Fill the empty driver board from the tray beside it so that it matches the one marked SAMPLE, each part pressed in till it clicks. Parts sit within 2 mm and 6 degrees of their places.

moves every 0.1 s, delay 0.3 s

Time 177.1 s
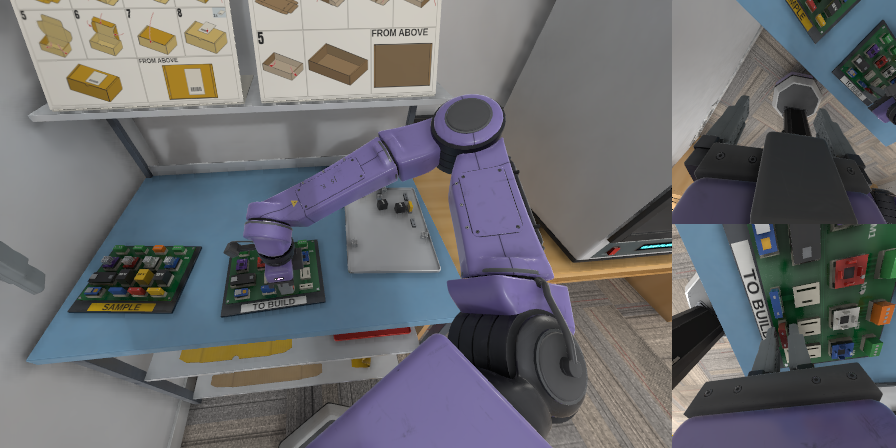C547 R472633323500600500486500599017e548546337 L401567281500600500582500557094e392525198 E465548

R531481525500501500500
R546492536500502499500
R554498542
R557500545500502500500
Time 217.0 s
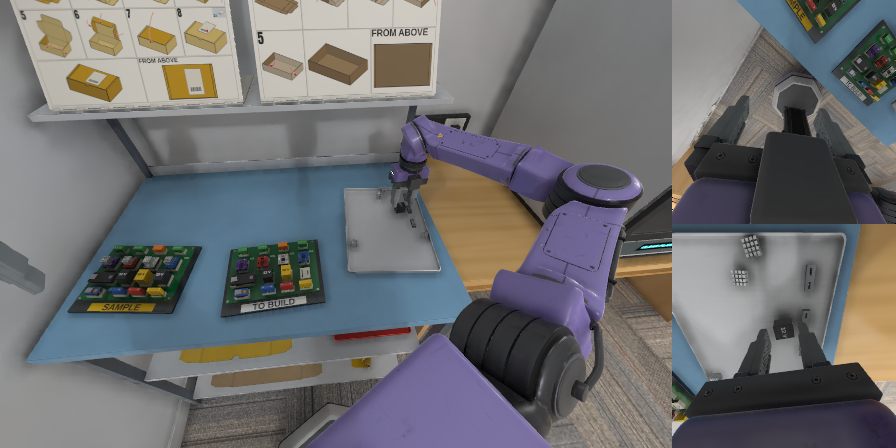C547 R550631391500600500598500519040e597564322 L401567281500600500582500557094e392525198 E465548

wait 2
R500504500
R500507500
R500510500
R500511499
R500509500
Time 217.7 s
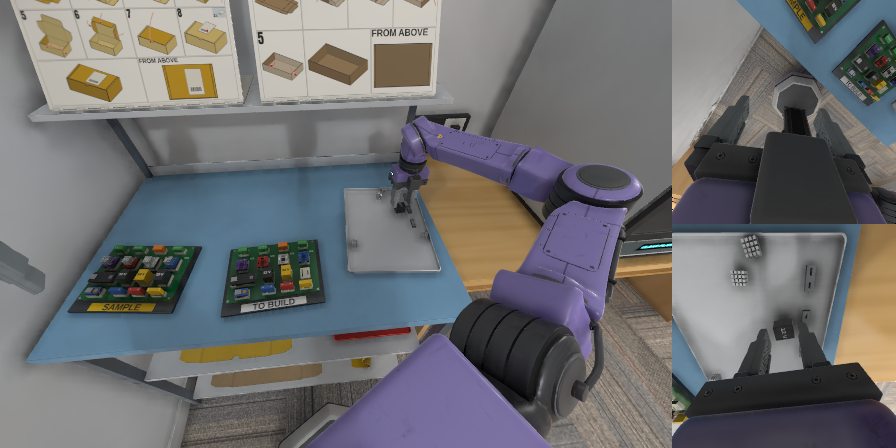C547 R550632391500600500598500519040e597565322 L401567281500600500582500557094e392525198 E465548

R500506500
hold
R500501500
hold
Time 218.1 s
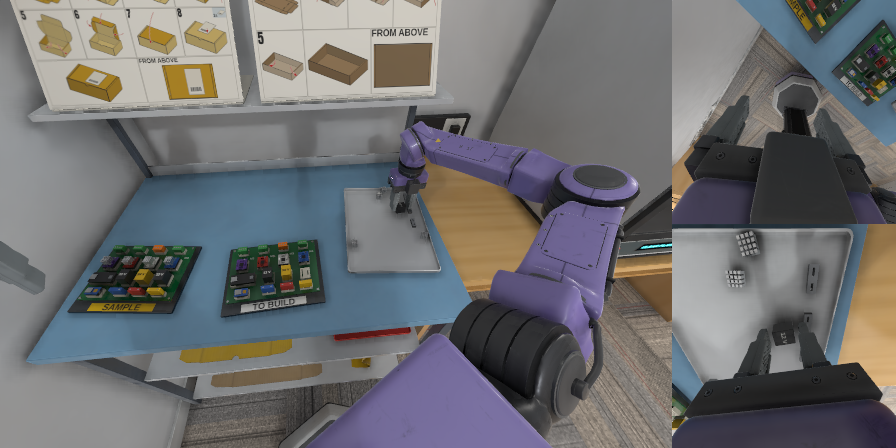C547 R550635391500600500598500519040e597565323 L401567281500600500582500557094e392525198 E465548

R500500500501500500460
hold
hold
hold
R500496499500498500500
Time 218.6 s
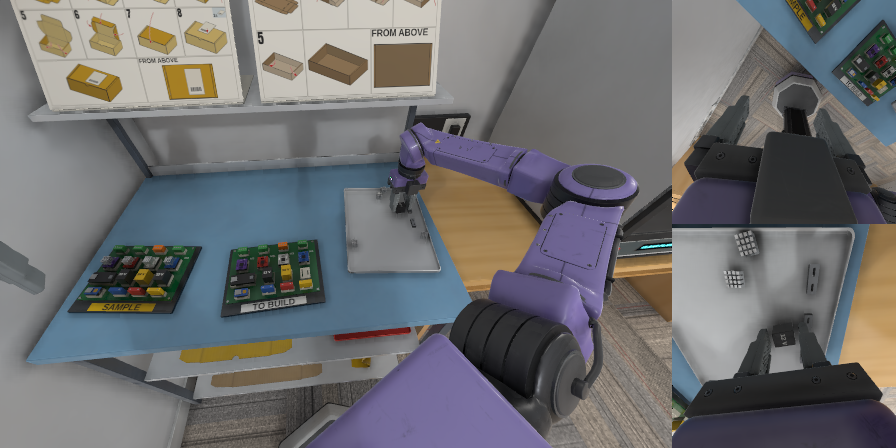C547 R550635391500600500598500519028e597565322 L401567281500600500582500557094e392525198 E465548

R500490499500495500500
R497480497500490500500
R491469492500484500500
R481465484500479500500
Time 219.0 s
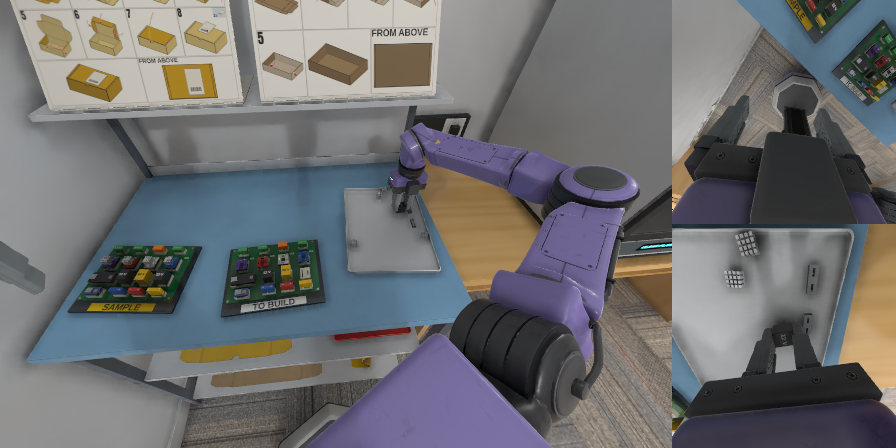C547 R550634391500600501598500521027e597565322 L401567281500600500582500557094e392525198 E465548

R471469476499477499500
R463478469499476499500
R459487465499476499500
R457494463500476500500
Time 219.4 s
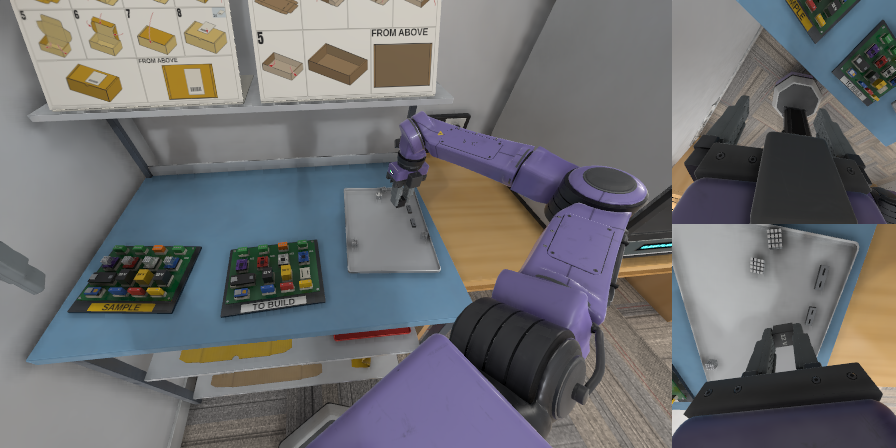C547 R546625387500600501592500540027e598564321 L401566281500600500582500557094e392525198 E465548

R456498462500476501500
R456499462500476501500
R455500462499476501500
R455500462499476500500
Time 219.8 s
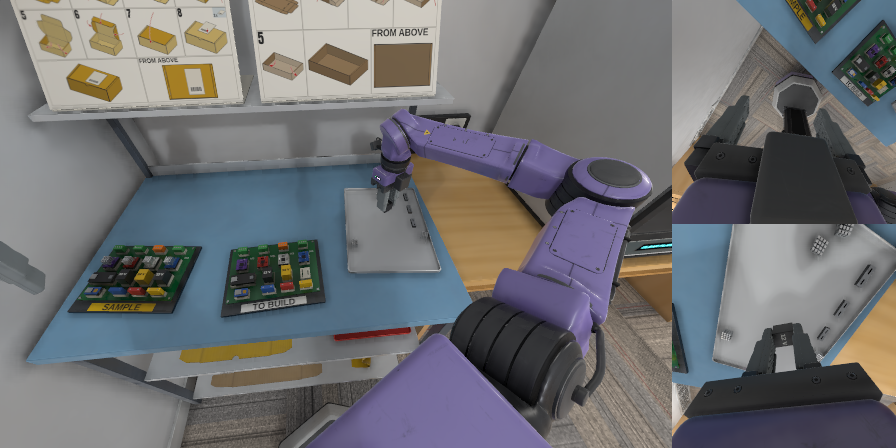C547 R532621376501600501578499562027e596561322 L401567281500600500582500557094e392525198 E465548

R455500462499476500500
R455500462500475501500
R455500462500475501500
R455500462500476501500
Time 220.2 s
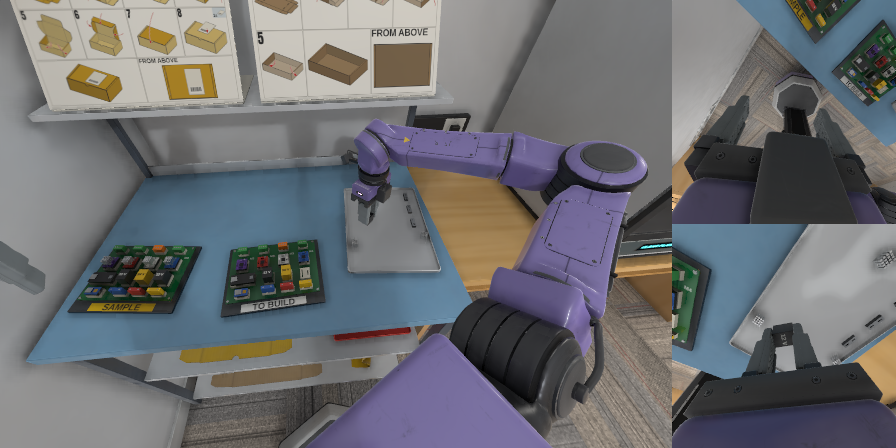C547 R518621364501600500559499581027e591555325 L401567281500600500582500557094e392525198 E465548

R454500462499476501500
R454501462499476501500
R454501462499476501500
R455503462499476501500
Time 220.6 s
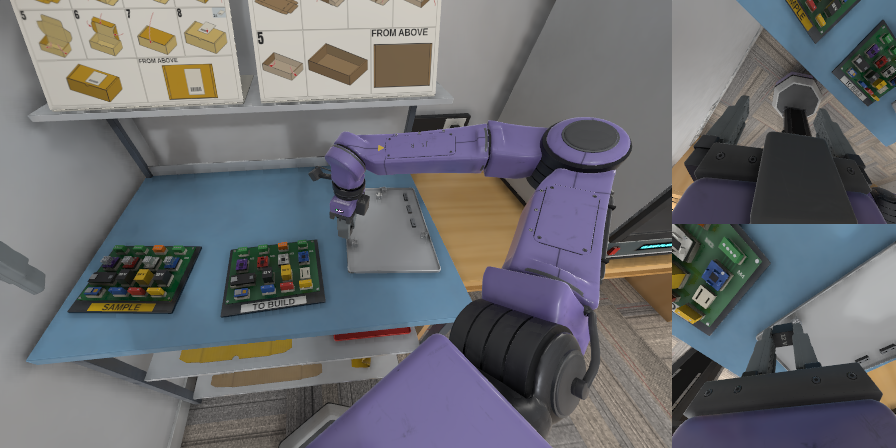C547 R502621351501600501532499595027e582548329 L401566281500600500582500557094e392525198 E465548

R456507462500476501500
R461513467500476501500
R469521475500476501500
R480522484499481501500
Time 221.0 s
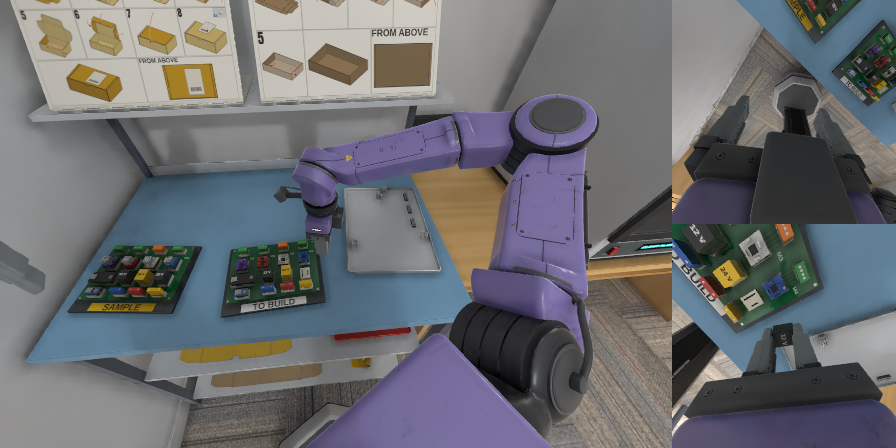C547 R489622340501600500509500600027e569543333 L401567281500600500582500557094e392525198 E465548

R489518492499488501500
R496511497
hold
hold
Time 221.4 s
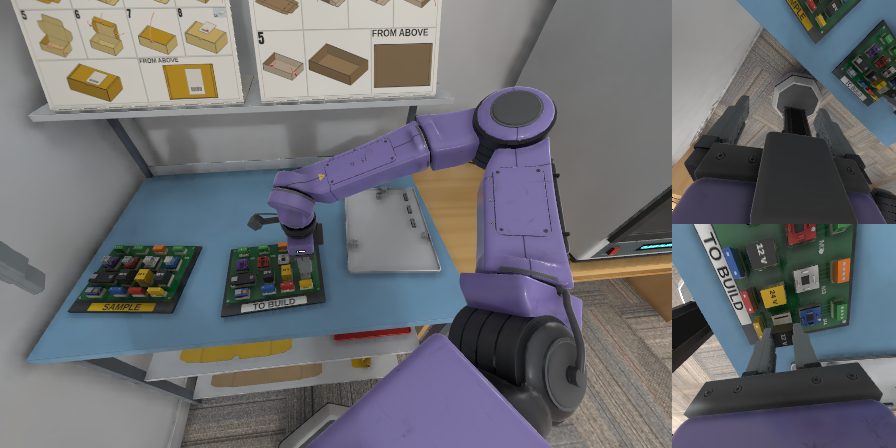C547 R481629334500600500486500599027e560543335 L401567281500600500582500557094e392525198 E465548

hold
hold
hold
hold
hold
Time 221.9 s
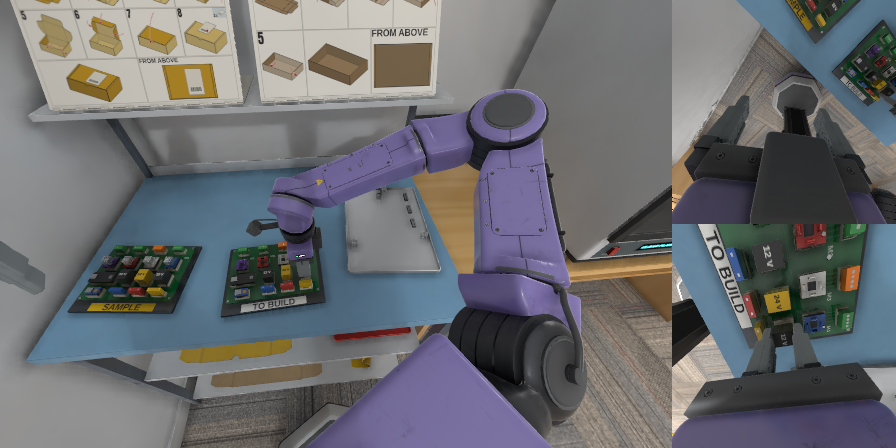C547 R481630333500600500485500599027e559544335 L401567281500600500582500557094e392525198 E465548

R499501501
R499503501500500499500
R499505501
R500507500
R500511500
R500516500
R500516500
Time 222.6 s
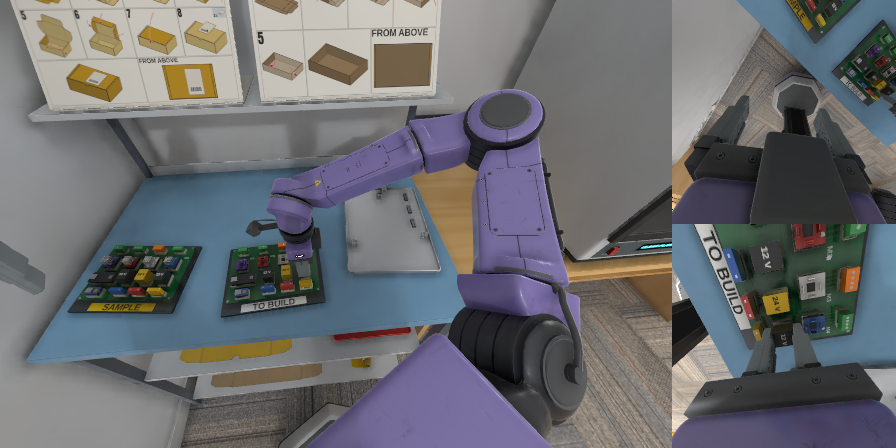C547 R481631334501600500485500599027e558544336 L401567281500600500582500557094e392525198 E465548

R500514500
R500505500
R500500500
R500499500
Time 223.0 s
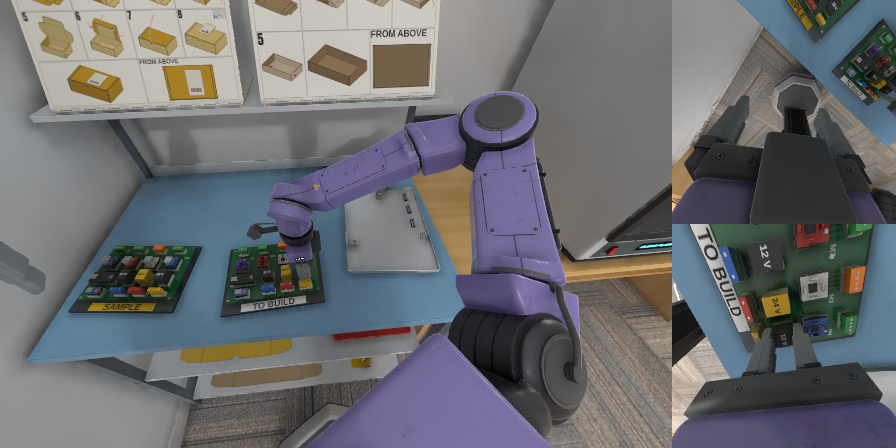C547 R481633334500600500485500599027e557545337 L400567281500600500582500557094e391525199 E465548

hold
hold
hold
R500499500500500500510
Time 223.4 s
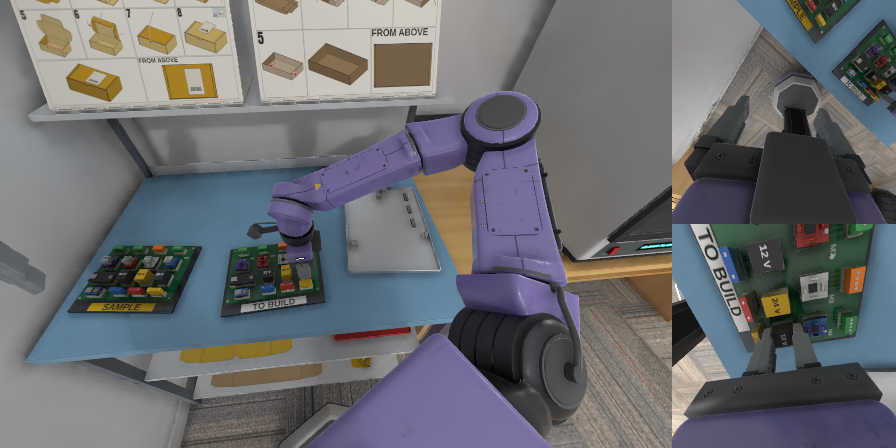C547 R481632334501600500485500599027e558545336 L401566281500600500582500557094e392525198 E465548

R500499500500500500507
hold
hold
R500496500
R500490500
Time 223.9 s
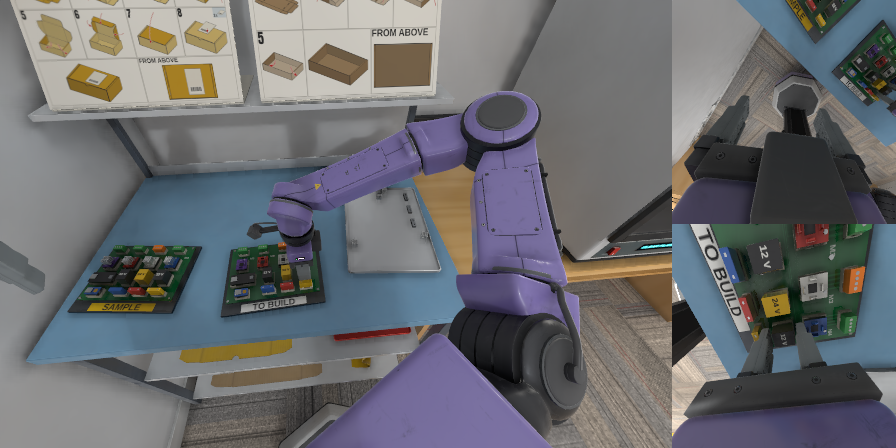C547 R481632334501600500485500599034e558545336 L401566281500600500582500557094e392525198 E465548

R504484503
R512481509500501500500
R523484518500502500494
R534490526500503500500
R542496532500504500500
